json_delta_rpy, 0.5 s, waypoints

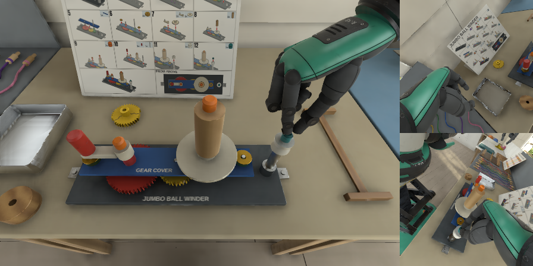R 390 -131 151, -20 1 -98, 0 100 1, 0, tips 15 37 125, 16 53 126, 6 44 74, -10 40 66, -21 39 60. L 423 443 305, -4 -9 -99, -90 43 0, 15, tips 15 -26 124, 15 -68 126, 6 -44 74, -10 -40 66, -21 -39 60. Base. Head 0 34. Camera 218 0 356, 61 0 -79, 0 -100 0

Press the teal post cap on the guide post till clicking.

{"right": {"position": {"x": -0.2, "y": -0.4, "z": -5.8}, "thumb": {"thumb_x": 0.9, "thumb_y": 7.3, "thumb_z": -1.5}, "index": {"index_x": 1.3, "index_y": -6.3, "index_z": -2.2}, "middle": {"middle_x": 0.0, "middle_y": 0.0, "middle_z": -3.0}, "ring": {"ring_x": 0.0, "ring_y": 0.0, "ring_z": -2.5}, "little": {"little_x": 0.0, "little_y": 0.0, "little_z": -2.0}}, "left": {"position": {"x": -0.1, "y": -0.2, "z": -0.2}, "thumb": {"thumb_x": 0.2, "thumb_y": -0.1, "thumb_z": 0.0}, "index": {"index_x": -0.4, "index_y": 0.3, "index_z": 0.0}, "middle": {"middle_x": -0.1, "middle_y": -0.1, "middle_z": -0.1}, "little": {"little_x": 0.3, "little_y": -0.4, "little_z": -0.7}}, "base": {"forward": 0.0, "left": 0.1, "turn_left": 0.0}}
